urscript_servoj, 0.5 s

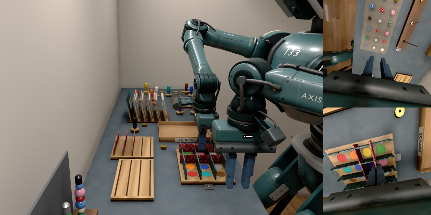R joints 105 10 -115 111 -83 64 -84, 341 4 52, 0 0 -100, 1 -100 0, 2. L joints 112 87 -104 126 96 -96 -50, 330 363 152, 1 0 -100, 100 1 1, 20. Torso joints 342. Base. Camera 495 853 466, -2 -95 -32, -100 2 2
servoj([1.8351, 0.1813, -2.0113, 1.9438, -1.4568, 1.1203, -1.4740]) # right
rq_move(250) # right
servoj([1.9537, 1.5143, -1.8065, 2.1986, 1.6717, -1.6696, -0.8719]) # left
rq_move(208) # left
set_torso([0.342])
set_base([0.000, 0.000, 0.0000])

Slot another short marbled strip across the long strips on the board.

servoj([1.8264, 0.1777, -2.0188, 1.9410, -1.4676, 1.1148, -1.4707]) # right
rq_move(255) # right
